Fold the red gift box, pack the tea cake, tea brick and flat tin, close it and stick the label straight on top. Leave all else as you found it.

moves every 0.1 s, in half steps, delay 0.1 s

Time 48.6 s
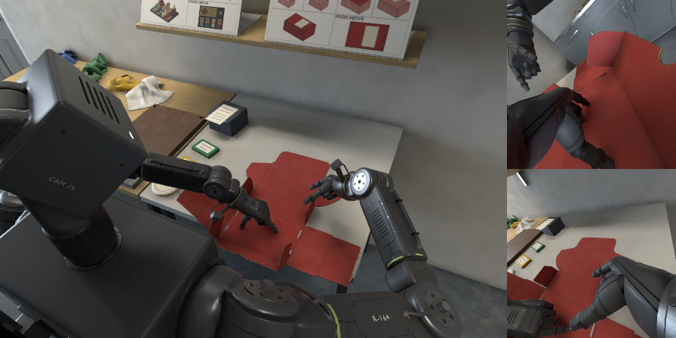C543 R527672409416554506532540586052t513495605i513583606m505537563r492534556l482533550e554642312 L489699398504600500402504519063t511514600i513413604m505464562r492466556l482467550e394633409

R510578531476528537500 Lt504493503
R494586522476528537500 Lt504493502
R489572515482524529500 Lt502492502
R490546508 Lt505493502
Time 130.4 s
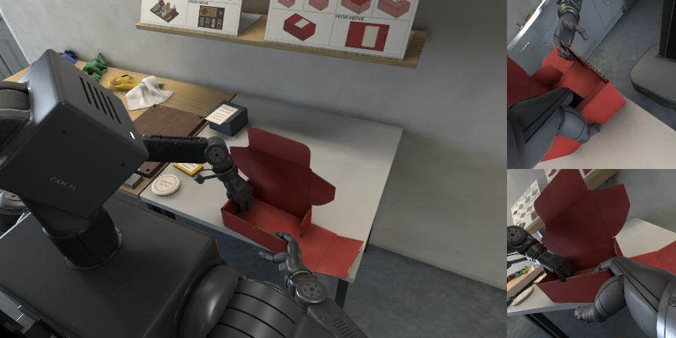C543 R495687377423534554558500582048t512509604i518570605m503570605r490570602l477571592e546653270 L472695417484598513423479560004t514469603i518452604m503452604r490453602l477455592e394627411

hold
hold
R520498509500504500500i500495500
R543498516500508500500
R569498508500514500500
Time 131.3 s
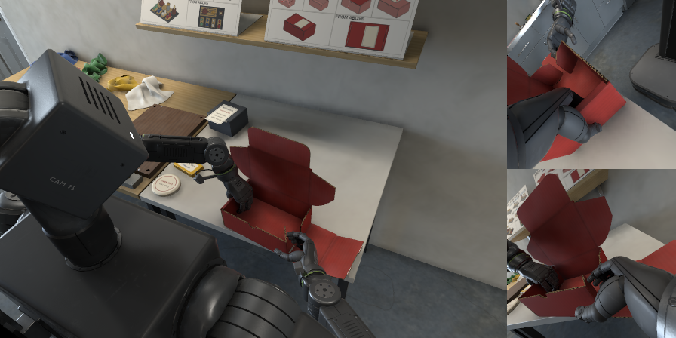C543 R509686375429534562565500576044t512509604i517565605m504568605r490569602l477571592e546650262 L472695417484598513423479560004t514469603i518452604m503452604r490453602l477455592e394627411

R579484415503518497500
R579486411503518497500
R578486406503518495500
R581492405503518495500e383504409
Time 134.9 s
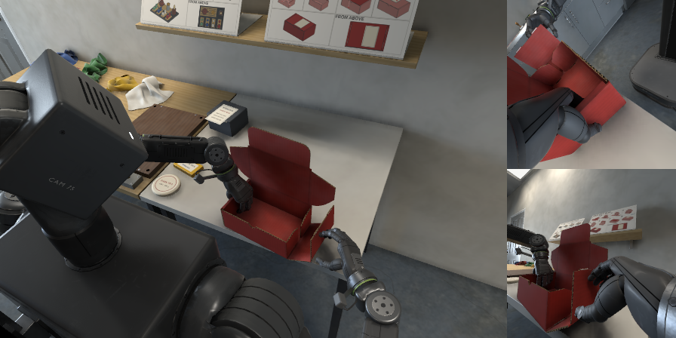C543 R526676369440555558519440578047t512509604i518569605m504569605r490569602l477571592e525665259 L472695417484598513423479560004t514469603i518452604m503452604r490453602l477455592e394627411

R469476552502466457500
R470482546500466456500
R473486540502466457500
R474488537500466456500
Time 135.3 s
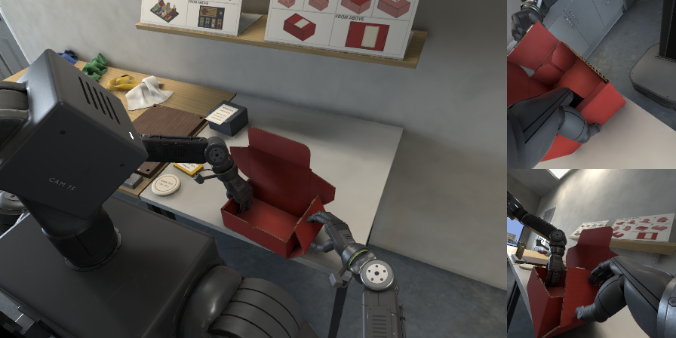C543 R522673377444568548491438578047t512509604i518570605m504569605r490569602l477571592e535662268 L472695417484598513423479560004t514468603i518452604m503452604r490453602l477455592e394627411

R476490533500464458500
R478490529499464460500
R482492525498466462500
R487494518497474472500
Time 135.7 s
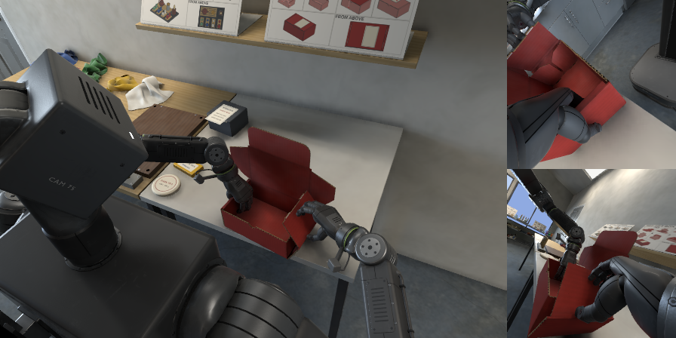C543 R518672381452579538464443573047t512509604i518570605m504569605r490569602l477571592e542660278 L472695417484598513423479560004t514468603i518452604m503452604r490453602l477455592e394627411

Ri499500500
Ri499499500
R499500502499498497500
hold
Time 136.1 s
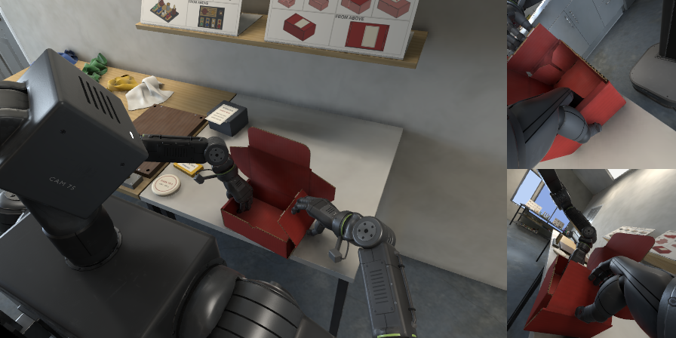C543 R517671383457584533452447570047t512509604i517570605m504569605r490569602l477571592e544658281 L472695417484598513423479560004t514468603i518452604m503452604r490453602l477455592e394627411

Ri500499501
R497500501501500498500
R490502507499494493500
R484506515497488488500i501499500
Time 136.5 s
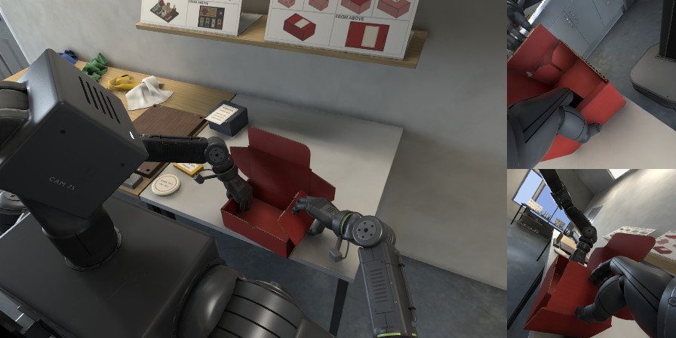C543 R517671383457584533452448570047t512509604i517570606m504569605r490569602l477571592e544658281 L472695417484598513423479560004t514468603i518452604m503452604r490453602l477455592e394627411

R477508520497484483500
R477508522496482480500
R479510521497480479500i500499499
R483514518497478479500
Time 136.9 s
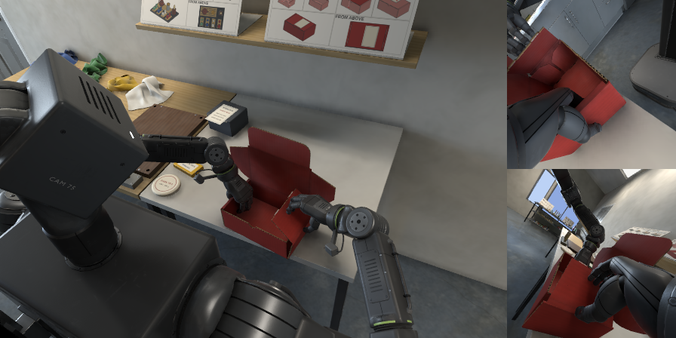C543 R514673386463589528440454566047t512509604i518569606m504569605r490569602l477571592e545658288 L472695417484598513423479560004t514468603i518452604m503452604r490453602l477455592e394627411

R485518517496476480500
R488522516494476480500
R488530516491476476500
R491538514488478473500
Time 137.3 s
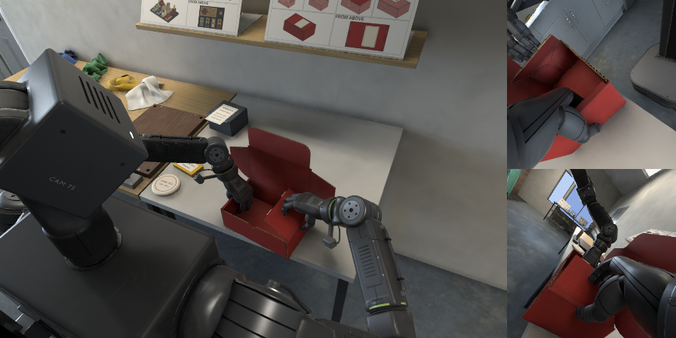C543 R512676388470593522428463558046t512509604i518569605m504569605r490569602l477571592e546657295 L472695417484598513423479560004t514468603i518452604m503452604r490453602l477455592e394627411

R494542508487484472500
R498542504486490474500t500503500i500497500m500498500r500497500l500497500
R503536499485496475500t500505500i500495500m500495500r500495500l500495500
R509532495484498477500t500505500i500495500l500495500e514482517
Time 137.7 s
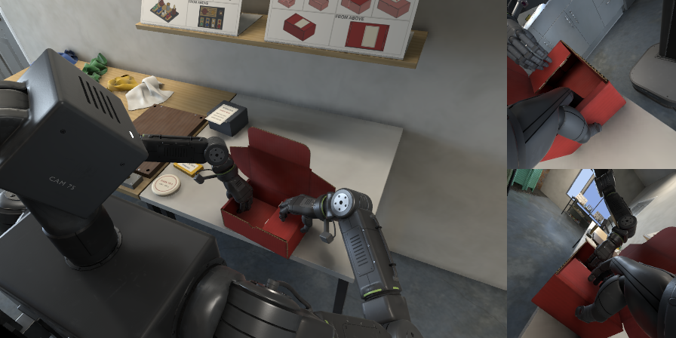C543 R512683389482597513419478555043t513512604i518566605m504568605r490567602l477568592e546656300 L472695417484598513423479560004t514468603i518452604m503452604r490453602l477455592e394627411

R509528495485500480500t500505500i500495500m500495500r500495500l500495500e517478515
R505526498485500480500t500504500i500501500m500501500r500496500l500496500e518476517
R502526501487500481500t501500500i500500501m499500500e515480520
R499524502487500481500t500506499i500497500m500499500e511482523
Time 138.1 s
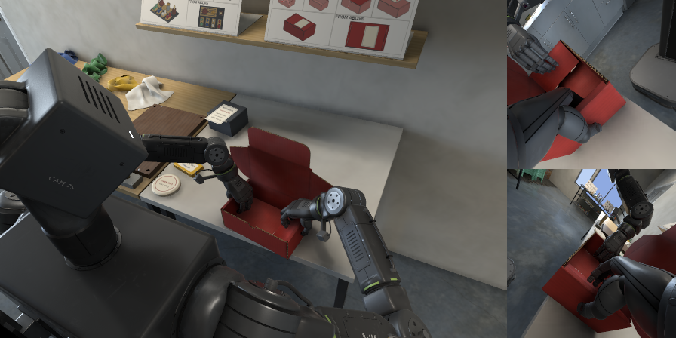C543 R513687388492600506418491556037t513516604i518565605m503567605r490562602l477563592e548653303 L472695417484598513423479560004t514468603i518452604m503452604r490453602l477455592e394627411

R497524501487500481500r500500501e510484522
R497524501489502482500t500506499i500495499m500497500l500498500e507484523
R497528503490500484500t500504500i500495500m500497500r500499500l500497500
R495530502t500503500m500497500
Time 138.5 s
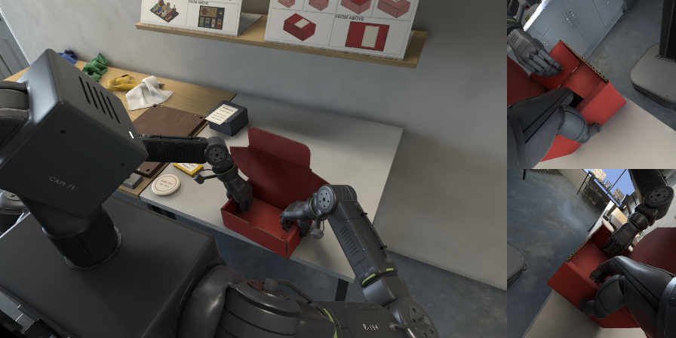C543 R513690388501600500417501556030t513521603i518563605m503564605r490562603l477562592e550651305 L472695417484598513423479560004t514468603i518452604m503452604r490453602l477455592e394627411

R495526502t500504500i500496500l500498500
R497516501497500497500t500507499i500495500m500497500r500499500l500497500
Rt501509498i500495499m500497499
Rt501510498i500495499m500496499
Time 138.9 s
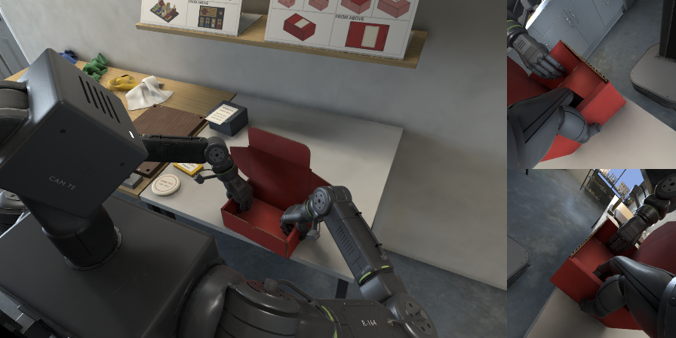C543 R513693389505600497417506556025t513522604i518558605m503560605r490561602l476558592e549651307 L472695417484598513423479560004t514468603i518452604m503452604r490453602l477455592e394626411

R497502501500500500500t501510498i500495499r500499500l500498500
Rt500506499i500497500m500499500
Rt501508498
R498502499504500506500t501515496i499494499m500498500r500498500
R501504498507500510500t502516495i499493498m500497499
R503504497509500515500t502518495i499491498m500496499l501499500
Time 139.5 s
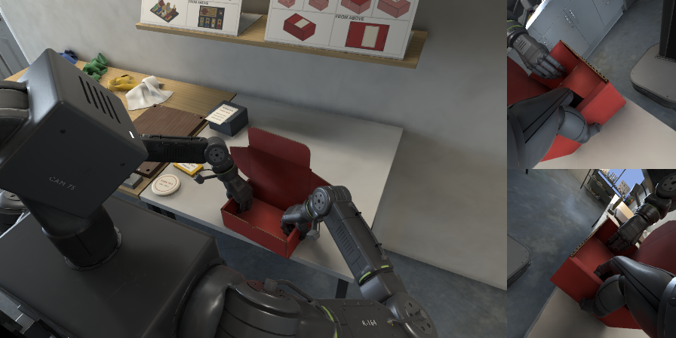C543 R513693388504600498418504556022t513523604i518558605m503559605r490559602l476556592e549651307 L472695417484598513423479560004t514468603i518452604m503452604r490453602l477455592e394626411

R504504495510500516500t502518494m500495499r500498500
R506506496512500517500t502519494i500490497
R507506494512500517500t502519494i500488497r500497499l500499500
R507506494512500517500t502519493i500487496m500493498
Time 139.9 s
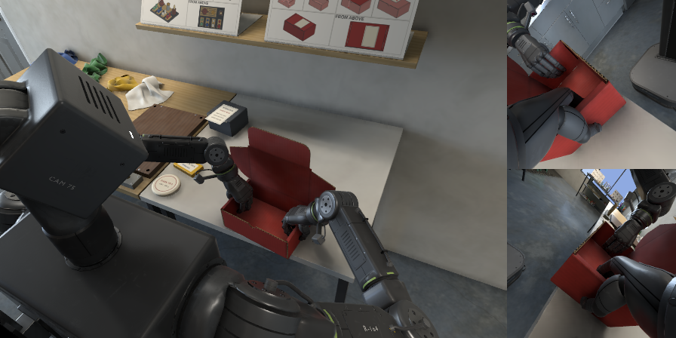C543 R514693388496600503417495556020t512525603i517558605m503559605r490559602l477556592e549652303 L472695417484598513423479560004t514468603i518452604m503452604r490453602l477455592e394627411

R507508494512500517500
R506508496509500513500t503519493i500485496r500496499l500498500
R503508497507500510500t503519493m501492497l500497499
R501506498504500506500
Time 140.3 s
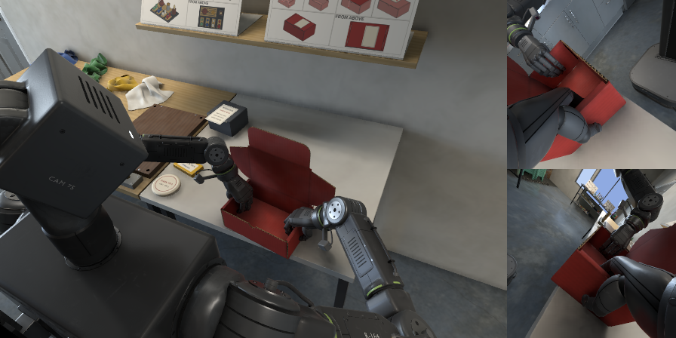C543 R515694388488599509418485555015t513529602i518557605m503557605r490557602l477556592e549653300 L472695417484598513423479560004t514468603i518452604m503452604r490453602l477455592e394627411

Rt503518493i499486495r500496499l500496499
hold
R497506501498502499500t503521492i499485495m500493498r500497499
R495510502492502490500t503521491m500493498r500497500
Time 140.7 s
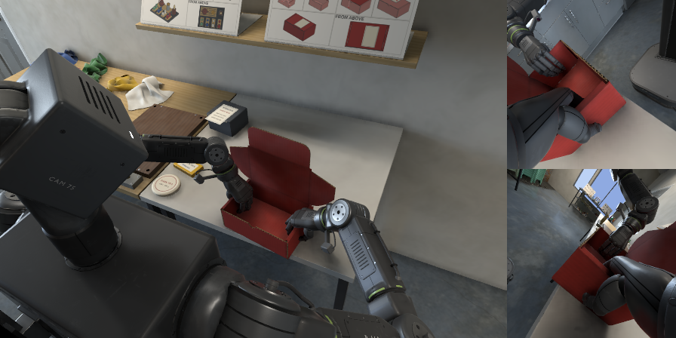C543 R515694387486599510418483555010t513531601i518554604m504554604r490555601l477554591e549653299 L472695417484598513423479560004t514468603i518452604m503452604r490453602l477455592e394627411

R494514504482500476500t503522490i499486495r500498500
R491516505476500467500l500497500
R489518506472500461500t504522489i499486495m500495498r500498500
R489520506471500458500t504523489e500480562
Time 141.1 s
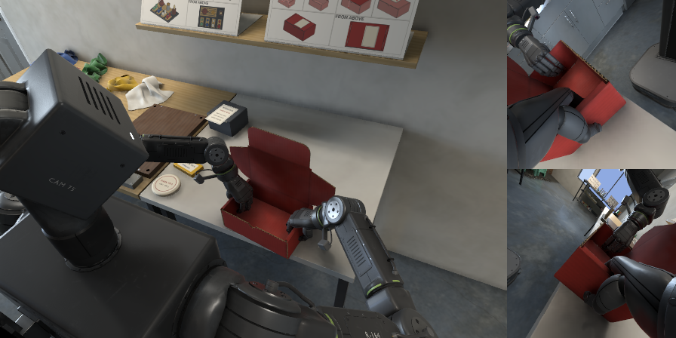C543 R515694387498600502417498556004t513534601i517550604m504551603r490552601l477552591e550651304 L472695417484598513423479560004t514469603i518452604m503452604r490453602l477455592e394627411

R490522507471500458500t504525487i500485494m500495499r500498500e501474564
R494522504477500468500r500498500e501478551
R497520503r500498500 Lt504472486
Ri500488495r500498500
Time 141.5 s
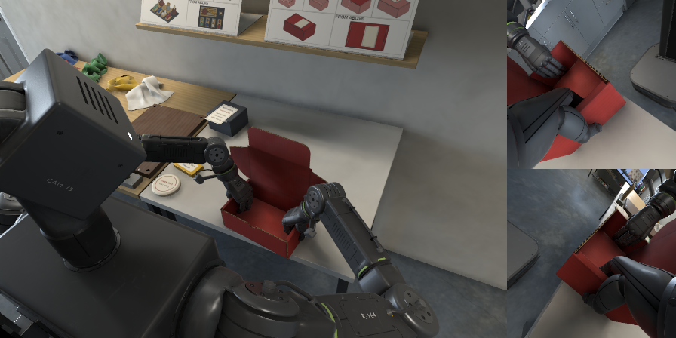C543 R515695387518598489419521555004t513531602i516548603m504549602r490550601l477550591e550647313 L472695417484598513423479560004t514469603i518452604m503452604r490453602l477455592e394627411

hold
Rt504528485r500497499
hold
R500516500
R500506500 L496506500
R498494499501500498500e510486502 L496498500
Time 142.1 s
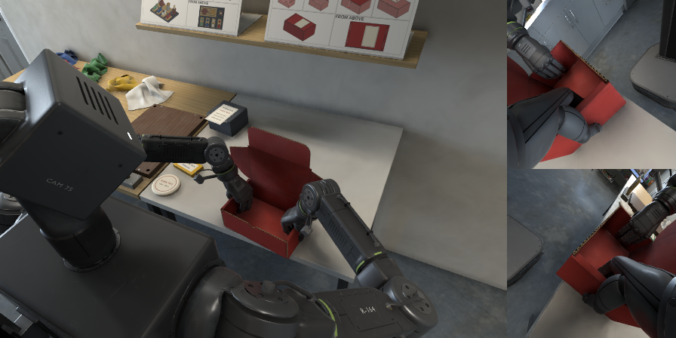C543 R515695387519597488419523555004t512531602i516548603m504549603r489549601l477550591e550647313 L472695417484598513423479560004t514469603i518452604m503452604r490453602l477455592e394627411

R497472501e523466506 L496476500
R498452499e531450510 L496456500
R496450498e526454510 L498454499t504474486
Re516468508 Lt503475487l500499500
